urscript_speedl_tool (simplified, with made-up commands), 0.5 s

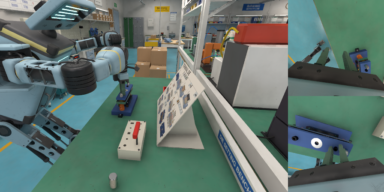R -118 333 772, 1 100 1, 38 1 -93, 19. L -195 283 1084, 0 100 -1, 80 -1 -60, 45. Base. Camera 449, 0 42 91, 100 0 0

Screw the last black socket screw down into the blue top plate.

right: speedl(in_tool([0.001, -0.001, 0.000, 0.01, 0.00, -2.22]), a=5)
right: rq_move(211)
left: speedl(in_tool([0.000, 0.000, 0.000, 0.00, 0.00, 0.00]), a=5)
left: rq_move(151)
set_base([0.000, 0.000, 0.000])
